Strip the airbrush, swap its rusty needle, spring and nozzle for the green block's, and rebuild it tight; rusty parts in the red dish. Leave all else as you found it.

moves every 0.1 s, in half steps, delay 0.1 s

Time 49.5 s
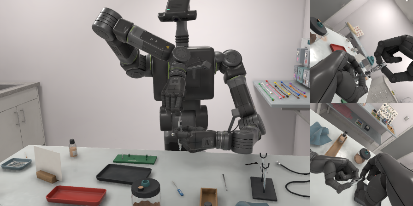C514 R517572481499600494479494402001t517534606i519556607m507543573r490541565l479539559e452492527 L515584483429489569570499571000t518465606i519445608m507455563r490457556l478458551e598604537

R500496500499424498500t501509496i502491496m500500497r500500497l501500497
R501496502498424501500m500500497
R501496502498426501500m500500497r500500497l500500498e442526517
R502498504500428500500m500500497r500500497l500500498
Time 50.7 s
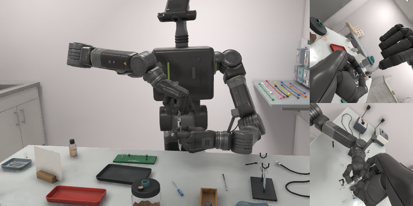C514 R517572481507600498596493474001t517534606i520556608m507545563r490542557l478541551e425521527 L515584483429489569570498571000t518465606i519445608m507455563r490457556l478458551e598604537

R504498505498422501500
R504498505498422501500e557526461
R504498505498424501500
R502498504498424501500
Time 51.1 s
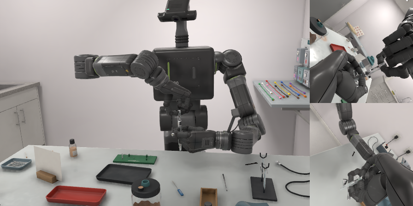C514 R518572481507600501595493529001t517534606i520556608m507545563r490543556l478542551e434530520 L515584483429489569570498571000t518465606i519445608m507455563r490457556l478458551e598603537

R502500504498424501500e577508466 Lt503481490i505521481
R502500504498424501500
R502498505499424503500e583488476
R501498506499424503500
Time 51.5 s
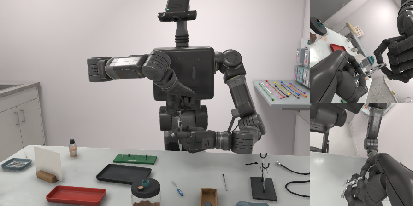C514 R518572482506600504567493574001t517534606i520556608m507545563r490543556l478542551e449533513 L515584483429489569570498571000t518465606i519445608m507455563r490457556l478458551e598603537

R500498504498424501500e582490483
R500498504498428501500
R499498503496442502500e559470496
R497500503499458503500e545460502
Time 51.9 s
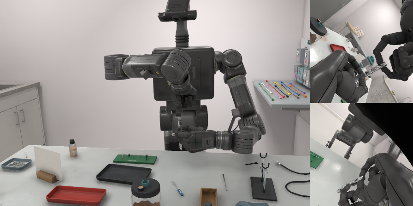C514 R518572482503600506520494598001t517534606i520556608m507545563r490543556l478542551e464530510 L515584483429489569570499571000t518465606i519445608m507455563r490457556l478458551e598603537

R497498503498480501500
Rt502509495
R496500502500500500500
hold
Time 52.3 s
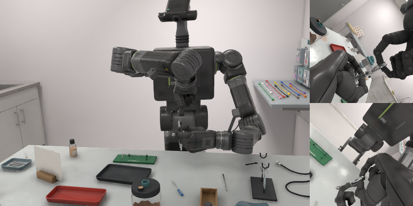C514 R518572482502600505501495600001t518534606i520556608m507545563r490543556l478542551e469525510 L515584483429489569570499571000t518465606i519445608m507455563r490457556l478458551e598604537

hold
R501498502
hold
Rt501506498i500494497
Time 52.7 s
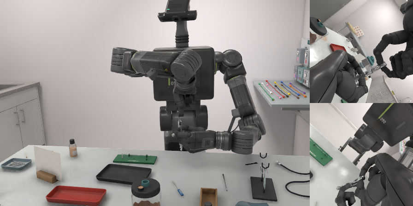C514 R518572482501600506501494600001t518534606i520556608m507545563r490543556l478542551e470525510 L515584483429489569570498571000t518465606i519445608m507455563r490457556l478458551e598604537

R499500503499502498500t500501500i500499500
R499500503498510496500t500499500i500501500
R496500502499522498500t500498500i500502500
R496498502500540500500t500497500i500502500e465496505
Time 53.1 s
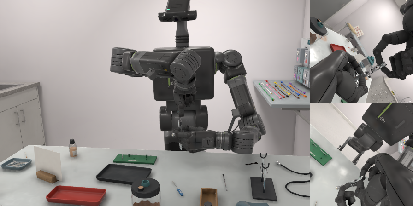C514 R518572482503600505504495600002t518534606i520556609m507545563r490543556l478542551e468525510 L515584483429489569570498571000t518465606i519445608m507455563r490457556l478458551e598604537

R498498501502564499500t500497501i500503500
R500498500502584499500t500496500i500506500m500499503r500499502l500499502e420496516
R498500501502600499500t500499500i499505500m500500506r500499504l500499503
R498498501501612497500i499503499m500500506r500497505l501498506e384506534
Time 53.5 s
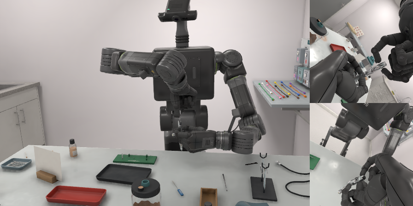C514 R518573482504600504544494590007t518530607i520560609m507544564r490542556l478542551e457525512 L515584483429489569570498571000t518465606i519445608m507455563r490457556l478458551e598604537

R498496501503618497500i499501499m500500506r500499506l500499504
R498496501503618497500t500501500m500499505e395480555
R498496501501614497500i499500500m500499504r500501503l500500502
R498496501501608497500r500500502e442436556
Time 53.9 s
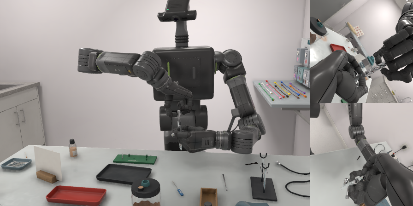C514 R518573481507600501595493530008t518530607i519563608m507544572r490540563l478540556e435524520 L515584483429489569570498571000t518465606i519445608m507455563r490457556l478458551e598603537

R501496502501592497500r500500502
R501496502499578498500l501500501e503406540
R503498501502570499500r500500501
R502496504502558499500l500500501
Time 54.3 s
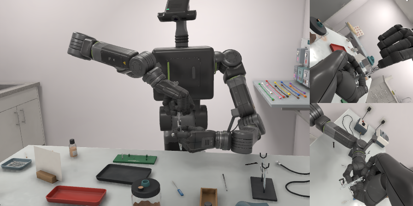C514 R517573481507600497593492463008t518531607i518563608m507543574r490540565l478540558e428508531 L515584483429489569570498571000t518465606i519445608m507455563r490457556l478458551e598603537

R502496504502544499500e561402530
R501496502500538500500l500499501
R501498502500536500500e594408535
R499498503500536500500e584432531
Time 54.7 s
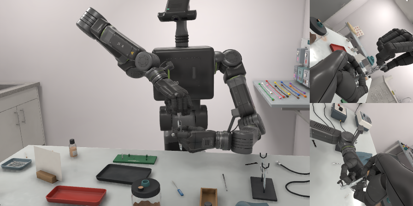C514 R517572481507600495574492433008t518531607i518563608m507543574r490540566l478540559e440487537 L515584483429489569570498571000t518465606i519445608m507455563r490457556l478458551e598603537

R500498504502536499500e549464517
R500498504502544499500e507498497
R498498501502564499500
R497498499501584497500
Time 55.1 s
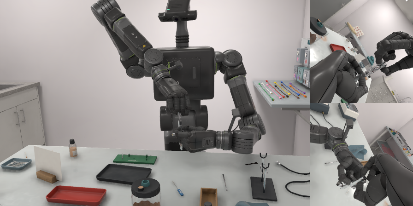C514 R517573481505600495554493416008t518531607i518563608m507543574r490540566l478539559e451479541 L515584483429489569570499571000t518465606i519445608m507455563r490457556l478458551e598603537

R501496502501598497500e536516469
R502496505502606499500e538538448
R501498506503598501500e536548443
R500500504503578501500e533546450
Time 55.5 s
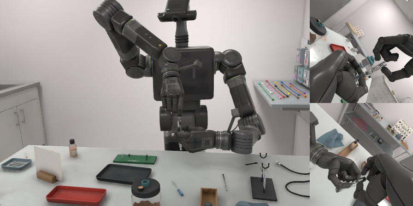C514 R516572481502600493491493401008t518531607i518563608m507543574r490540566l478539559e456483534 L515584483429489569570498571000t518465606i519445608m507455563r490457556l478458551e598603537

R500500504502548499500
R498498505502520499500e509514485
R498498505
hold
